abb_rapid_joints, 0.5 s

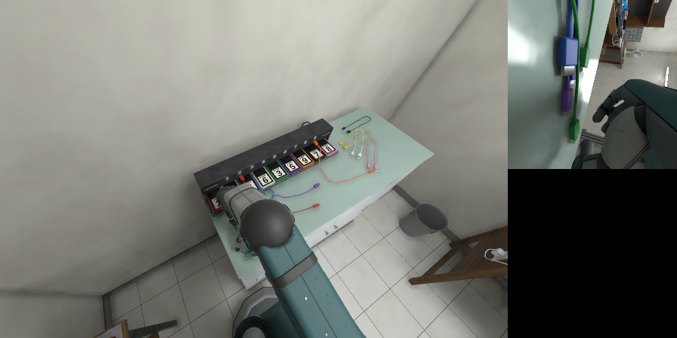R joints -91 64 82 93 118, 28 367 23, -52 -55 -65, 72 -69 0, 17, tips 17 25 106, 17 70 108, 6 44 74. Torso joints 863. Base. Head 60 55. Camera -24 236 784, 29 50 -82, 87 -50 0
MoveAbsJ [-91.3,63.7,82.0,92.8,117.5], vmax, fine, tool0;
g_MoveTo 17.1;
Set_thumb [16.7,24.6,106.5];
Set_index [17.1,69.7,107.7];
Set_middle [6.3,43.7,74.3];
Set_torso [863.0];
Set_base [0.0,0.0,0.0];
Set_head [60.1,55.0];

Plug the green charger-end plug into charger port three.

MoveAbsJ [-91.5,68.3,78.3,93.6,118.8], vmax, fine, tool0;
g_MoveTo 17.4;
Set_thumb [16.7,24.3,106.9];
Set_index [17.1,69.8,107.8];
Set_middle [6.3,43.7,74.4];
Set_base [-0.1,0.0,0.0];
